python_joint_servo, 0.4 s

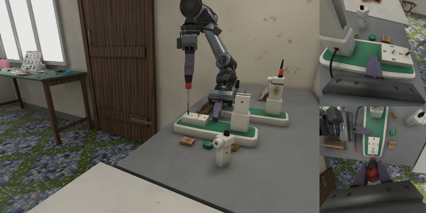R joints 81 2 -114 109 -70 -17 -1, 279 21 1030, 0 0 -100, 30 -95 0, 32. L joints 33 34 -86 69 -22 24 -160, 376 61 852, 3 -83 -56, -100 -3 -1, 0. Torso joints 639. Base. Camera 530 -627 1127, -48 82 -32, 87 50 -2
right.servo_j([1.412, 0.031, -1.988, 1.910, -1.222, -0.288, -0.014])
right.gripper.move(0.032)
left.servo_j([0.579, 0.593, -1.502, 1.196, -0.385, 0.413, -2.794])
left.gripper.move(0.000)
torso.move(0.639)
base.move(0.000, 0.000, 0.000)

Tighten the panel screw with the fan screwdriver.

right.servo_j([1.400, 0.045, -1.979, 1.908, -1.228, -0.291, 0.790])
right.gripper.move(0.023)
left.servo_j([0.577, 0.588, -1.505, 1.188, -0.385, 0.407, -2.795])
